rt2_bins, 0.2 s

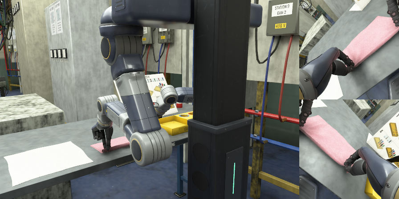R 342 -60 28, 0 1 -100, 98 19 0, 0, tips 15 37 125, 25 49 125, 7 51 127, -10 43 56, -22 42 51. L 341 159 27, 0 0 -100, -99 17 0, 0, tips 16 -38 125, 25 -48 125, 8 -49 126, -10 -43 56, -22 -42 51. Base. Camera -562 563 420, 80 -56 -20, -58 -82 -2

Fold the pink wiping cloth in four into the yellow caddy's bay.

0 126 128 127 128 128 128 255 128 128 128 128 128 128 128 128 128 128 128 128 128 128 128 127 128 127 128 128 128 255 128 128 128 128 128 128 128 128 128 128 128 128 128 128 128 128 128 128
